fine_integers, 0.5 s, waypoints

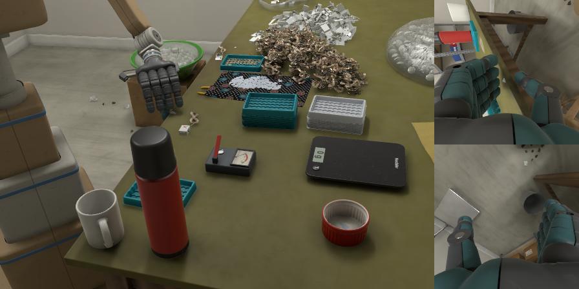R 661 -241 872, 0 0 -100, 0 100 0, 156, tips 0 -96 181, 43 93 184, 14 93 184, -14 93 184, -43 93 184. L 119 418 746, 86 -21 -47, -45 14 -88, 34, tips 0 32 180, 43 -28 183, 14 -28 183, -14 -28 183, -43 -28 183. Camera 1270 36 1413, -75 35 -56, 47 88 -7
66146,-24144,87236,6,-31391,46,15640,0,-9583,18063,4273,9287,18367,1424,9287,18367,-1424,9287,18367,-4273,9287,18367,11923,41814,74578,-13670,17865,-10496,3416,0,3186,18025,4273,-2810,18330,1425,-2810,18329,-1424,-2810,18330,-4273,-2810,18329

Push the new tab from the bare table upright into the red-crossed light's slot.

66152,-24136,87239,5,-31402,28,15640,0,-9581,18064,4273,9284,18368,1424,9284,18368,-1425,9284,18368,-4273,9284,18368,11786,41862,74469,-14939,17355,-9246,3398,0,3171,18059,4273,-2800,18334,1424,-2869,18309,-1424,-2869,18309,-4273,-2798,18333
